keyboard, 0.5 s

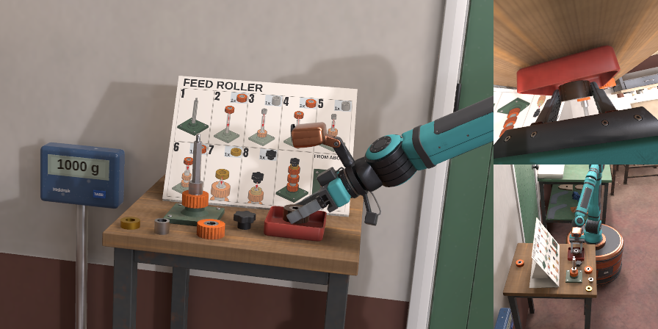R 133 489 1569, -79 59 17, -21 0 -98, 55. Base. Camera 528, 2 24 97, 100 -6 0

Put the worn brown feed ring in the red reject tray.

> f10 x10
